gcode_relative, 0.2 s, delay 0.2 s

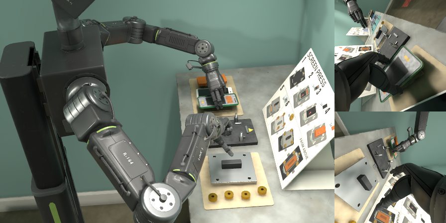R 465 -145 130, 56 -9 -82, 16 99 0, 81, tips 13 -11 103, 20 89 104, 5 90 105, -8 34 55, -18 33 50. L 531 198 49, 26 -3 -97, 12 99 0, 69, tips 13 1 105, 20 -81 106, 5 -81 105, -8 -33 51, -18 -33 46. Base. Camera 144 -1103 992, 12 80 -59, 98 -19 -7

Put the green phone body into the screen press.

T1 G91 G1 X0.2 Y-0.3 Z-0.2
T2 G91 G1 X-5.7 Y-46.8 Z1.3 A0.1 B0.0 C-0.5 S54.9
T2 M100 (ring) 0.0 -0.9 -1.1
T2 M100 (little) -0.4 -1.1 -1.1
